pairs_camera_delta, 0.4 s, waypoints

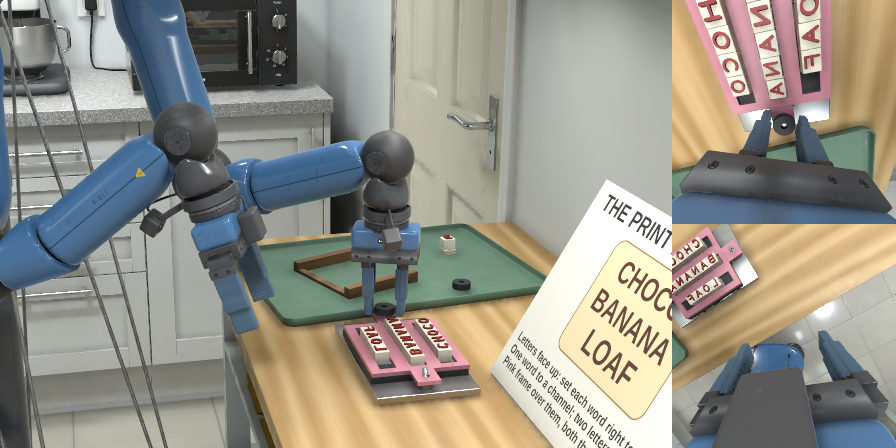R -100 98 1359, 34 91 25, -12 30 -95, 94. L 71 119 1636, 0 95 31, -99 -5 14, 35. Base. Camera 661, 0 -95 -31

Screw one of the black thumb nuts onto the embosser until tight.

R: position x=-1 y=+0 z=-1 | L: position x=+0 y=+0 z=+0 rotation rx=+0.1 ry=-47.0 rz=-15.1 grip=-13 | base forward=+0 left=+0 turn_left=+0.0
